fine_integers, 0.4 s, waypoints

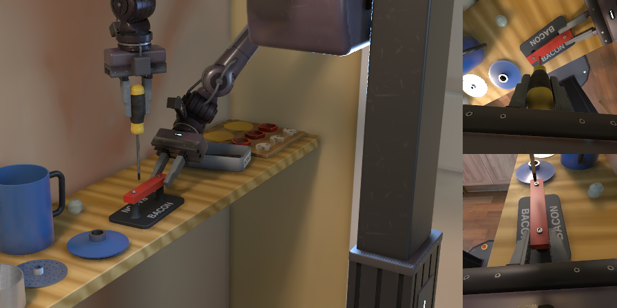R 431 -60 902, -8 83 -55, 100 9 -1, 25. L 421 29 1081, 0 0 -100, -56 -83 0, 28. Base. Camera -477 1168 1500, 48 -81 -33, -86 -52 1
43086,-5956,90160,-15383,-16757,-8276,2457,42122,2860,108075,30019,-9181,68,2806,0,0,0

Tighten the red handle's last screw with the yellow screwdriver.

43110,-5941,90079,-15282,-16853,-8193,52,41979,4932,107896,29854,-9704,51,15,0,1,-1
